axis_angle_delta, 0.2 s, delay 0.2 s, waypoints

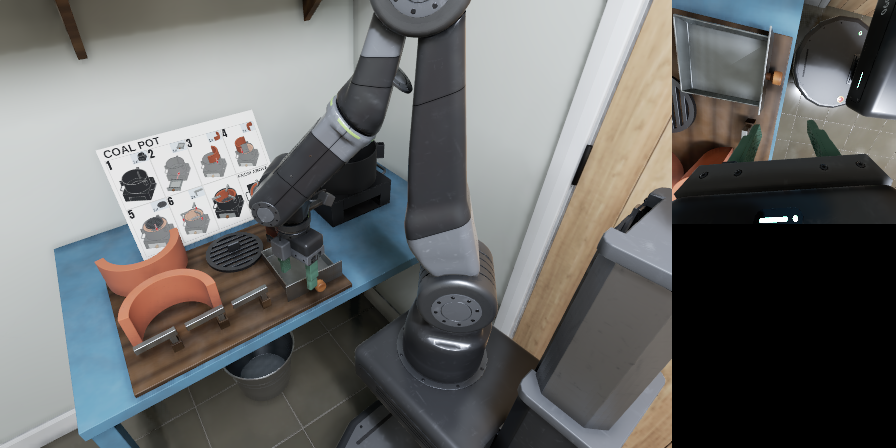R 329 137 895, 0 1 -100, -98 -21 0, 65. Base. Camera -175 407 1473, 63 -46 -62, -61 -79 -3

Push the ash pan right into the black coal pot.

position: 3.0 -5.7 -3.3; rotation: -0.03 -0.01 -1.00 14.9; gripper: 6.1
base: 0.0 0.0 0.0
